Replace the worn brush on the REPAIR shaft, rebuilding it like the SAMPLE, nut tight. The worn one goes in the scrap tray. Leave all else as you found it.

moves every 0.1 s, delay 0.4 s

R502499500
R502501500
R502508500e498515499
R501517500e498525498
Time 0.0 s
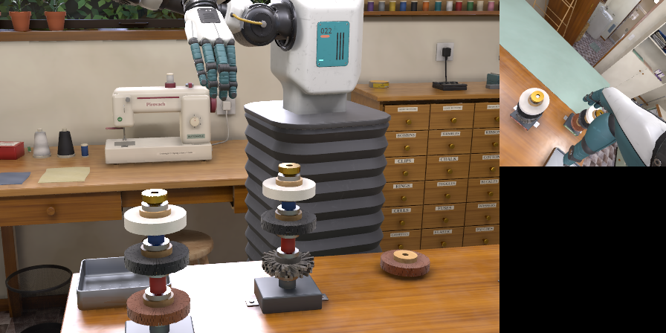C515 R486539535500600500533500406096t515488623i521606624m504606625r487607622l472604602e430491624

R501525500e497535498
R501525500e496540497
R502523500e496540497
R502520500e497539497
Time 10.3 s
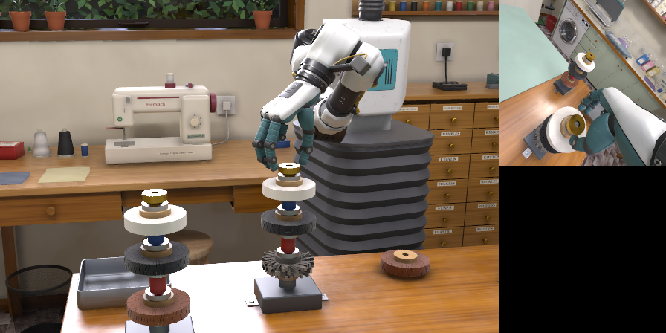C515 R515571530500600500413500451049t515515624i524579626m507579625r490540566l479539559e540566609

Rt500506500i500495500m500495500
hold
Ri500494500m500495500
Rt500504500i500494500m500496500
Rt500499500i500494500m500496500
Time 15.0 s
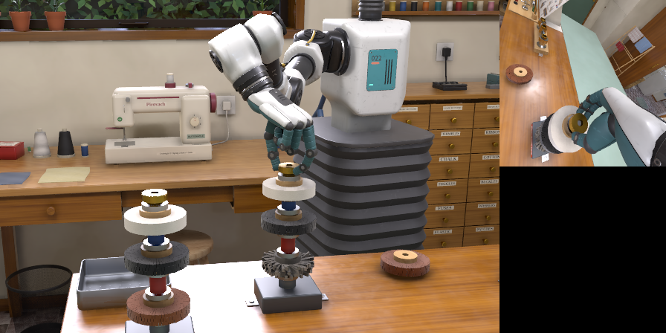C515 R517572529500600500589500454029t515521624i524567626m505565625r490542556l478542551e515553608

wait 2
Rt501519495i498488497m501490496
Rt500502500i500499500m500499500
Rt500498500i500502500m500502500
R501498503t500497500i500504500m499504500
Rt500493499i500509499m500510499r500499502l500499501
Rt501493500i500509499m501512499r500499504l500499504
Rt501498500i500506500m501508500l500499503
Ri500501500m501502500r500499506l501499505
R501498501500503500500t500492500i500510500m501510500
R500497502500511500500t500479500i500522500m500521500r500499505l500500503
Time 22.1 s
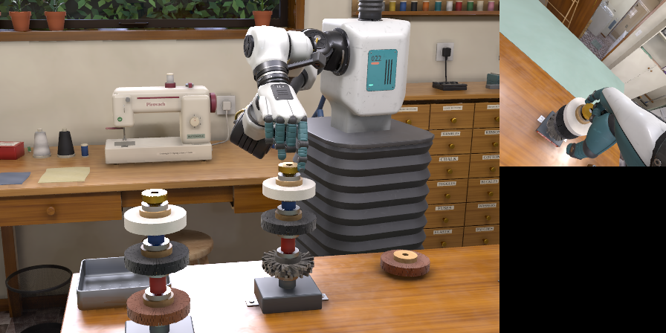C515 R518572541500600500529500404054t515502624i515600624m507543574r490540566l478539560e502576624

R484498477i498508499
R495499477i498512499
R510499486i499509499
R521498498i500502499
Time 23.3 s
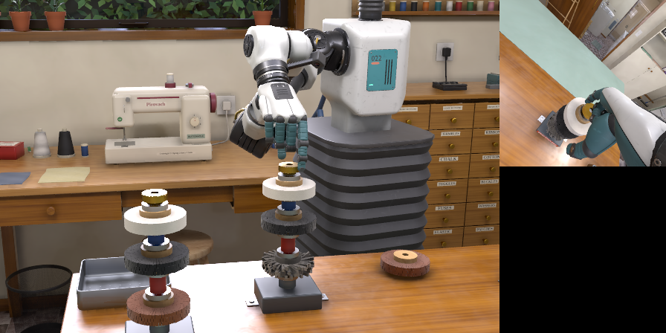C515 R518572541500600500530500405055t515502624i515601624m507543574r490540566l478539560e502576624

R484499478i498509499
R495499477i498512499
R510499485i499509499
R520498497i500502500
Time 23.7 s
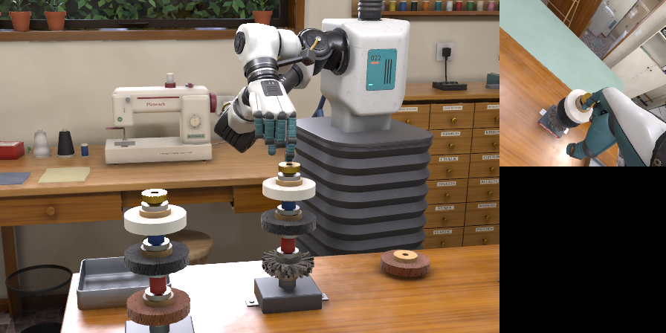C515 R512571545500600500530500405046t515502624i517583626m507543574r490540566l478539560e494574628

R525497512i501498500
R526497522
R519497526i503490502
R508496526i502484503
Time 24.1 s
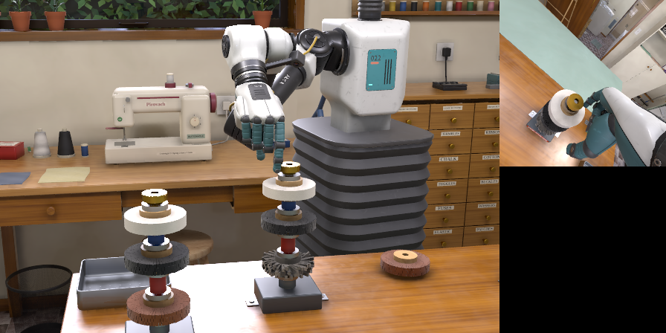C515 R509572536501600500530500405052t515502624i514594625m507543574r490540566l478539560e501572621

R493497518i500486502
R482499505i500496501
R476499491i499502500
R477499482i499504500
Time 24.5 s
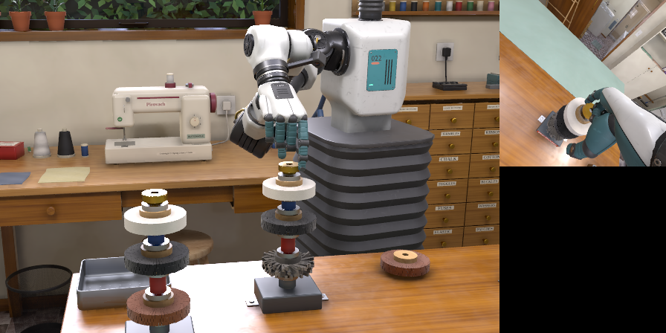C515 R518571541500600500530500404055t515502624i516600624m507543574r490540566l478539560e502576624

R484498477i498509499
R493499477i499512498
R500499486i500509498
R502498496i500502499
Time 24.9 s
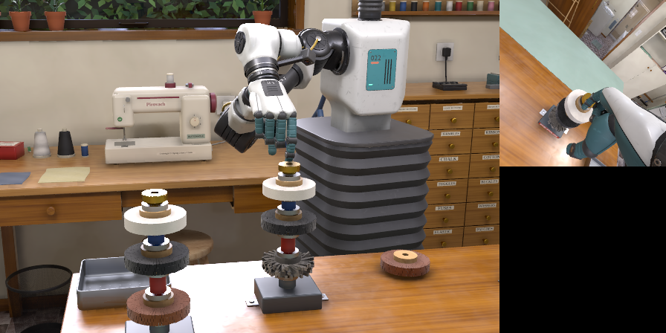C515 R512571545500600500530500405047t515502624i517584626m507543574r490540566l478539560e494574628

Ri500498501
hold
hold
hold
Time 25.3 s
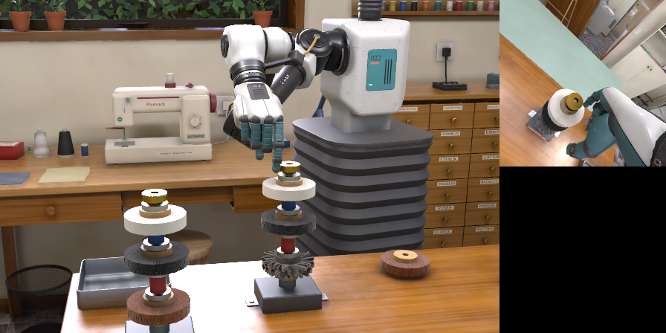C515 R507571536500600500530500405052t515502624i515594625m507543574r490540566l478539560e500571622

hold
hold
R501498501
hold
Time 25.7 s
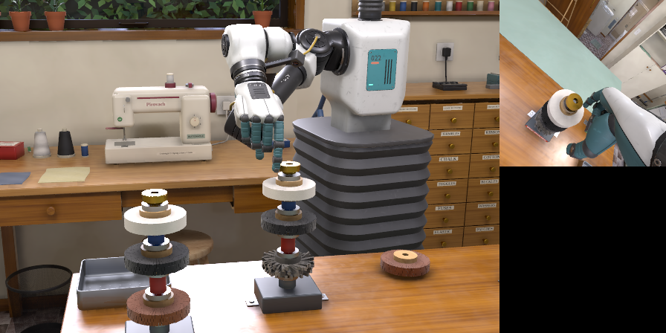C515 R507571536500600500530500404051t515502624i515592626m507543574r490540566l478539560e500571622

hold
R510498502
R520498503
R526498511
R528498520i502498500
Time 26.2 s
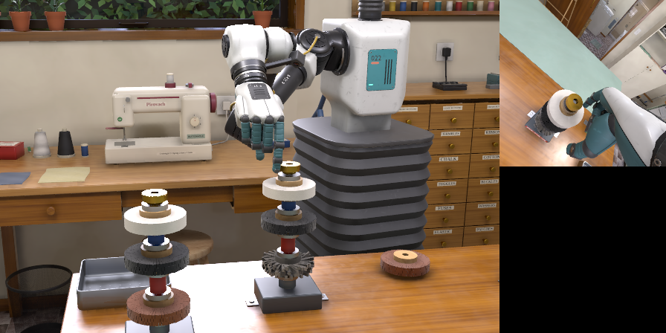C515 R507571536500600500530500404051t515502624i515592626m507543574r490540566l478539560e500571622

R521497526i504491502
R509497527i503484503
R492497518i501487502
R481499505i500497500
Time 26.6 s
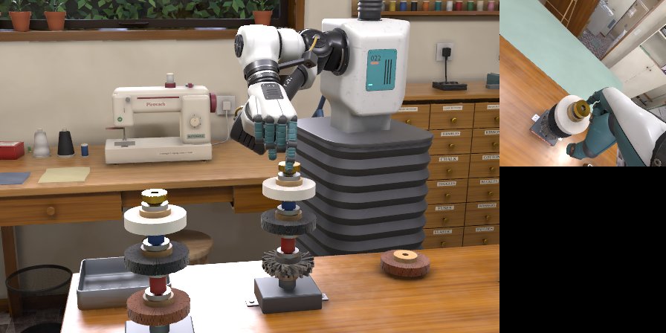C515 R514572538500600500529500404056t515502624i512603623m507543574r490540566l478539560e503574621

R476500491i499502500
R477499481i499504499
R483498477i498509499
R495499477i498513499
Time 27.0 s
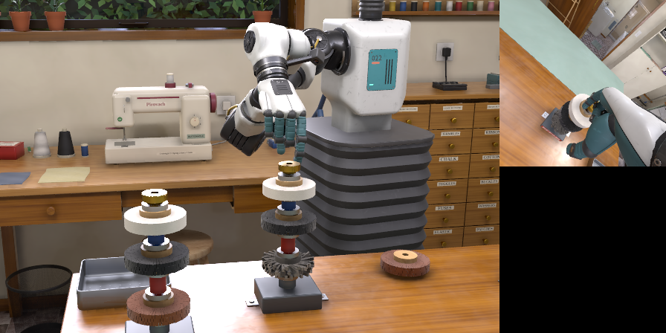C515 R516571546500600499530499404049t515502624i516588626m507543574r490540566l478539560e497576627

R510499485i499512499
R520498497i500502500
R525497511i501498500
R525497521
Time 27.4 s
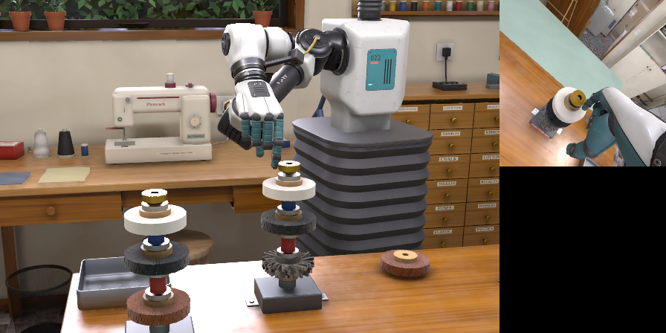C515 R507571539501600500530500404049t515502624i515589625m507543574r490540566l478539560e496572625

R519497526i503491502
R508497527i502486503
R493497518i500487502
R482498505i499497500
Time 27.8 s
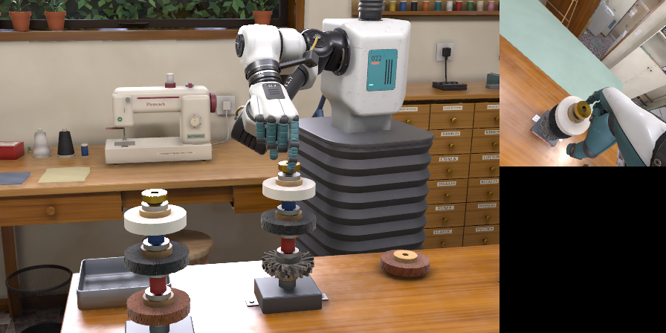C515 R515571537500600500529500404056t515502624i513602623m507543574r490540566l478539560e503573621

R476499491i499502500
R477499481
R484499477i498509499
R495499477i498513498
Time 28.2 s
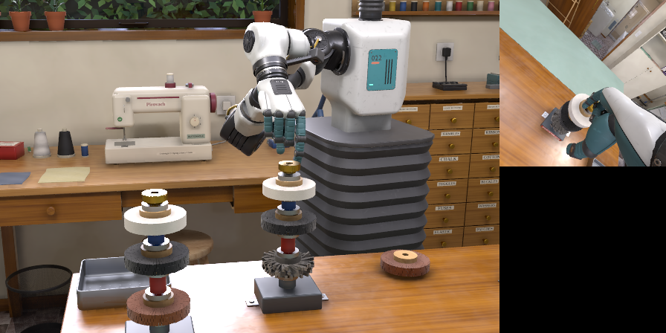C515 R516571546500600499530500404049t515502624i516588626m507543574r490540566l478539560e497576627

R510499485i499512498
R520498497i500503500
R525497512i501498500
R525497522i501496501
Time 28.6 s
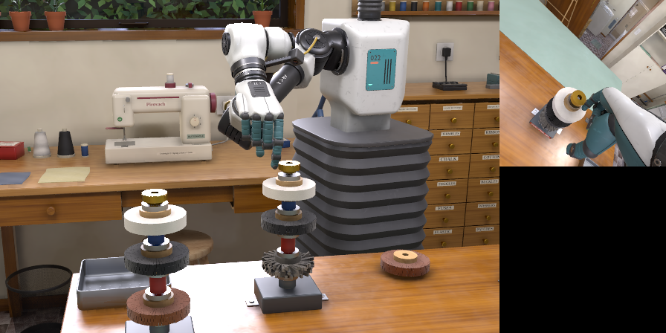C515 R507571539501600500530500404049t515502624i515588626m507543574r490540566l478539560e496572625

R519497526i503490502
R507496526i502485503
R492497517i500487502
R482499505i499497500
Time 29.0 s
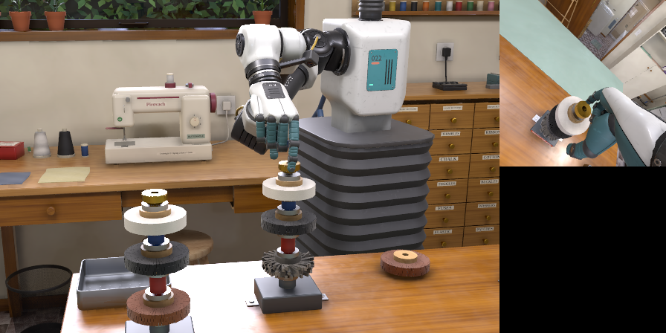C515 R515571538500600500529500404056t515502624i513603623m507543574r490540566l478539560e503573621

R477500491i499502500
R477499481i499504499
R483498476i499509499
R495499477i499513499
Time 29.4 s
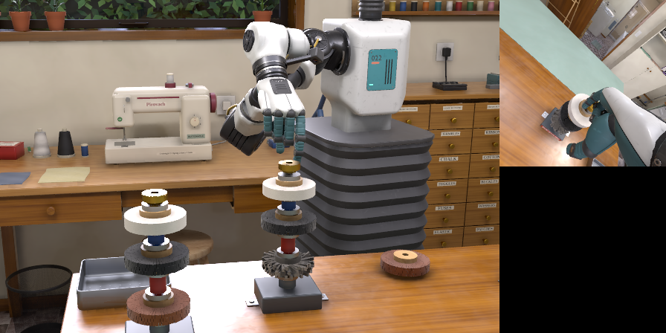C515 R516570546500600499530500404049t515502624i516588626m507543574r490540566l478539560e497576627

R510499486i499510499
R520498498i500502500
R525497511i500498500
R525497521
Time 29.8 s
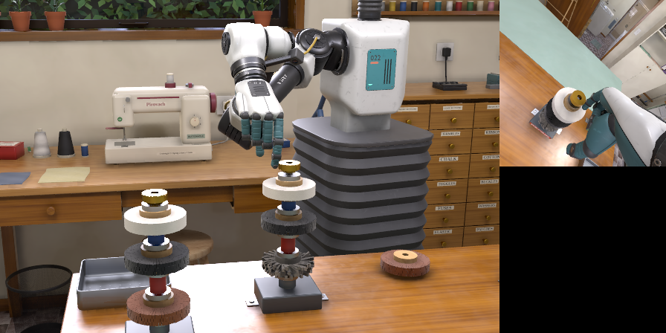C515 R507571538501600500530500405049t515502624i515589625m507543574r490540566l478539560e496572624

R519497526i503490502
R508496526i502485503
R493497518i500486502
R482498505i500497500
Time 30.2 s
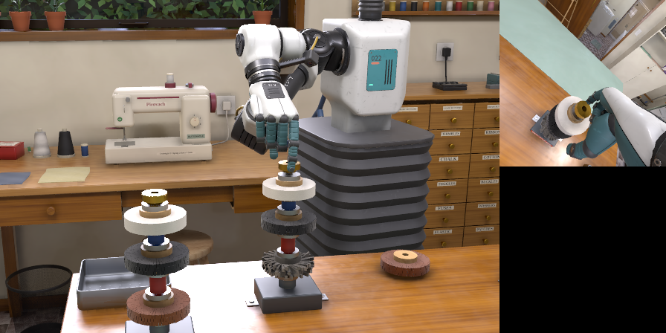C515 R515571538500600500529500404056t515502624i513602623m507543574r490540566l478539560e503573621

R476499491i500502500
R477499482i500504500
R483499477i498509499
R493500476i498513499
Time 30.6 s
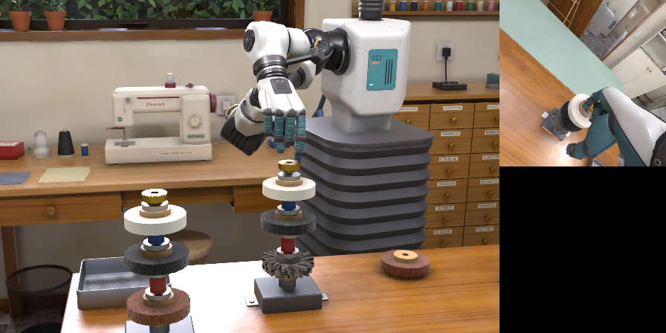C515 R516570546500600500530500404048t515502624i516588626m507543574r490540566l478539560e497576626

R500499485i499513498
R502498496i500503499
Ri500498500
hold
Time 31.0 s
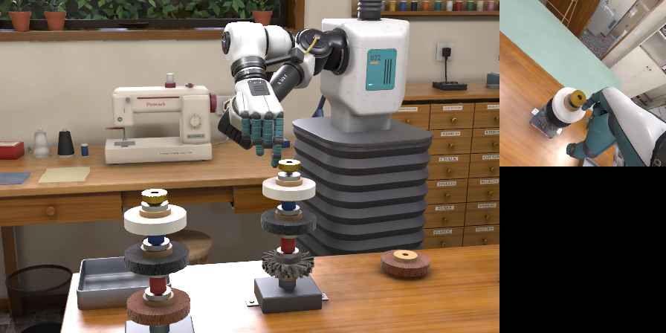C515 R507570539501600500530500404049t515502624i515588626m507543574r490540566l478539560e496571624

hold
hold
R511498500
R521498502
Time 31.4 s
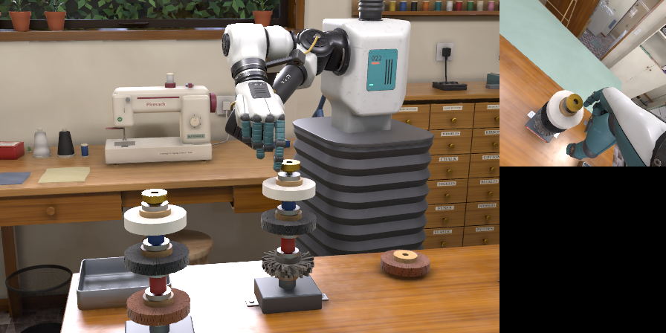C515 R507571536500600500530500405051t515502624i515593625m507543574r490540566l478539560e500571621

R526498511
R527498521i502498501
R520497526i504491502
R508497527i503485503
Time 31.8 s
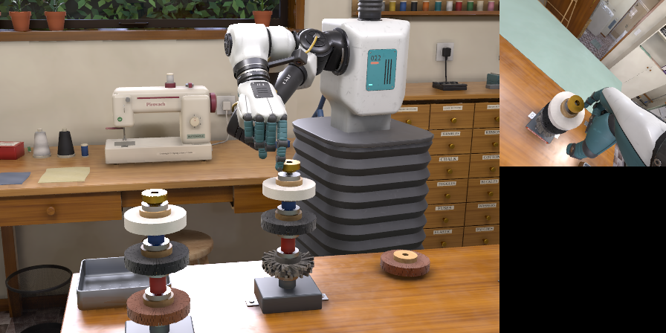C515 R510571536500600500530500404051t515502624i514592625m507543574r490540566l478539560e501571621

R492497518i501487502
R481499505i500497500
R476500491i499502500
R477499481
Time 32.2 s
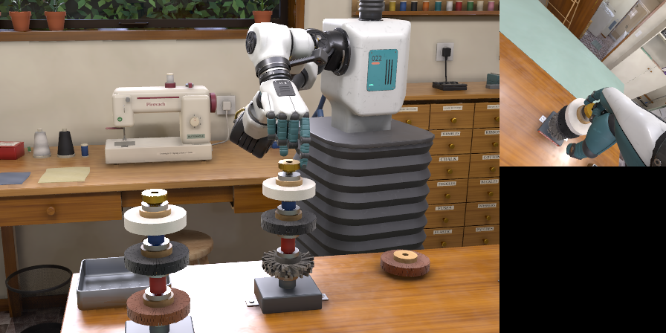C515 R519570543500600500530500404052t515502624i516595625m507543574r490540566l478539560e502576623

R484498477i498509499
R495499477i498513499
R510499485i499512498
R521498497i500503499
